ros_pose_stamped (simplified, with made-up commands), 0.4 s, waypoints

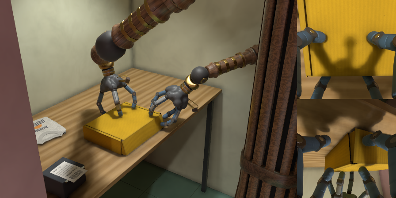R 512 -7 60, 52 43 -74, 3 86 52, 90, tips 0 -57 179, 57 1 179, 1 53 178, -56 0 179. L 666 111 77, -30 -4 -95, -77 60 21, 121, tips 0 70 179, 69 0 179, -2 -71 179, -71 -1 179. Base. Camera -461 1039 829, 64 -64 -43, -71 -70 -1
right_pose: {position: {x: 0.5120, y: -0.0066, z: 0.0597}, orientation: {x: 0.084, y: 0.929, z: 0.255, w: 0.254}}
right_gripper: {position: 0.0903}
right_thumb: {thumb_x: 0.0000, thumb_y: -0.0568, thumb_z: 0.1792}
right_index: {index_x: 0.0567, index_y: 0.0006, index_z: 0.1793}
right_middle: {middle_x: 0.0013, middle_y: 0.0531, middle_z: 0.1784}
right_ring: {ring_x: -0.0564, ring_y: 0.0000, ring_z: 0.1790}
left_pose: {position: {x: 0.6659, y: 0.1112, z: 0.0765}, orientation: {x: 0.444, y: -0.883, z: -0.049, w: 0.144}}
left_gripper: {position: 0.1213}
left_thumb: {thumb_x: 0.0000, thumb_y: 0.0695, thumb_z: 0.1789}
left_index: {index_x: 0.0691, index_y: 0.0000, index_z: 0.1788}
left_middle: {middle_x: -0.0021, middle_y: -0.0714, middle_z: 0.1791}
left_ring: {ring_x: -0.0715, ring_y: -0.0010, ring_z: 0.1789}
base: {forward: 0.0000, left: 0.0000, turn_left: 0.000}

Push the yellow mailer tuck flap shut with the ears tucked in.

right_pose: {position: {x: 0.5197, y: -0.0065, z: 0.0572}, orientation: {x: 0.083, y: 0.920, z: 0.251, w: 0.289}}
right_gripper: {position: 0.0924}
right_thumb: {thumb_x: 0.0000, thumb_y: -0.0568, thumb_z: 0.1793}
right_index: {index_x: 0.0500, index_y: -0.0001, index_z: 0.1793}
right_middle: {middle_x: -0.0007, middle_y: 0.0562, middle_z: 0.1785}
right_ring: {ring_x: -0.0557, ring_y: 0.0000, ring_z: 0.1792}
left_pose: {position: {x: 0.6638, y: 0.1100, z: 0.0754}, orientation: {x: 0.441, y: -0.884, z: -0.051, w: 0.148}}
left_gripper: {position: 0.1179}
left_thumb: {thumb_x: 0.0000, thumb_y: 0.0697, thumb_z: 0.1789}
left_index: {index_x: 0.0695, index_y: -0.0001, index_z: 0.1788}
left_middle: {middle_x: 0.0039, middle_y: -0.0673, middle_z: 0.1791}
left_ring: {ring_x: -0.0674, ring_y: 0.0020, ring_z: 0.1789}
